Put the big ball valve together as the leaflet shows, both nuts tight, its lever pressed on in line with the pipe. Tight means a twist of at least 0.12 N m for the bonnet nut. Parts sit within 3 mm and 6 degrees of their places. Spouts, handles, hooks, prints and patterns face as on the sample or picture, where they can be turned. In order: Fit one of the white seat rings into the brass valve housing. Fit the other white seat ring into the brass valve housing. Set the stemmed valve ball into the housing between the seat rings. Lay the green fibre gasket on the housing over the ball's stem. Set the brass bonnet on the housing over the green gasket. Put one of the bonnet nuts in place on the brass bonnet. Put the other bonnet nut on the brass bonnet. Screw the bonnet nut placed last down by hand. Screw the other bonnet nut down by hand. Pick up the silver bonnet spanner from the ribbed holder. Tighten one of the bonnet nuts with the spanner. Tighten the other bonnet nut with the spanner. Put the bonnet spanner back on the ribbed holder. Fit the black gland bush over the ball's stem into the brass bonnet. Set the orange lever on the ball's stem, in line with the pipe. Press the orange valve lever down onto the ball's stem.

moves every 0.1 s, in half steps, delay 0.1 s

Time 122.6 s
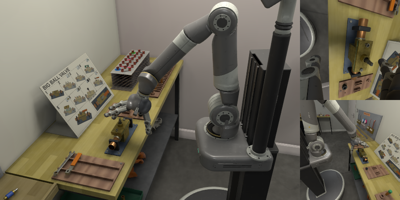C531 R466709537464593508409463519152t500407676i530625657m500591678r470624657e560577510

R502502496500462500500
R501504497500462500500
R501506497498460501500
R501516495498458501500
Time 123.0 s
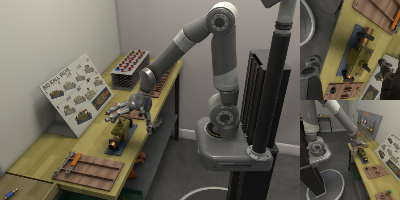C531 R466709536463593497408463491152t500407676i530625657m500591678r470624657e559577511

R501528495500456500500
R501532497499466498500
R500528500499484498500
R501524502
